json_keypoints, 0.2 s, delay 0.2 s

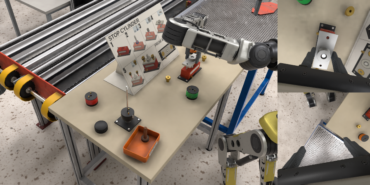R 402 -32 1092, 0 0 -100, 0 100 0, 110. L 362 324 893, 0 0 -100, 75 66 0, 45. Base. Camera -681 773 1699, 72 -12 -68, -17 -99 0
{"right": {"points": [402.1, -32.1, 1212.1, 402.0, -97.0, 1092.1, 402.0, 33.0, 1092.1]}, "left": {"points": [361.8, 324.1, 1012.8, 386.1, 346.0, 892.8, 337.3, 302.9, 892.7]}, "base": [0.0, 0.0, 0.000]}

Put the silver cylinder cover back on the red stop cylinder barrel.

{"right": {"points": [402.0, -32.2, 1212.1, 401.9, -97.1, 1092.1, 402.0, 32.9, 1092.2]}, "left": {"points": [361.8, 323.9, 997.5, 382.4, 342.4, 877.5, 341.1, 305.8, 877.5]}, "base": [-0.2, 0.0, 0.000]}
